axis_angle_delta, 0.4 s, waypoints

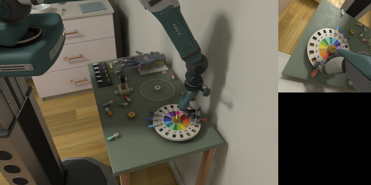R 641 -18 842, 59 -8 -80, -79 11 -60, 0, tips 46 50 117, 21 47 121, 6 33 82. Base. Camera 393 -664 1517, 2 77 -64, 100 -4 -2

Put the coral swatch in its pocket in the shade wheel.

position: 0.0 0.0 -0.2; thumb: -0.2 0.2 0.0; index: -0.1 0.0 0.0; middle: 0.0 0.0 0.0
base: 0.0 0.0 0.0
